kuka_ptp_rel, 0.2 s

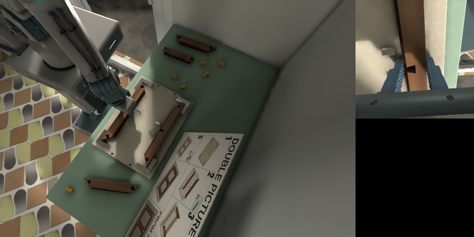R joints 13 29 -7 142 24 9 54, 350 -96 868, 0 1 -100, -99 10 0, 34. Torso joints 569. Base. Camera 639 -255 1522, -14 30 -94, 92 40 -1

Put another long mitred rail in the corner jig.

PTP_REL {A1 0.24, A2 0.07, A3 0.25, A4 -0.03, A5 -0.01, A6 -0.03, A7 -0.24}
GRIP(0.4)
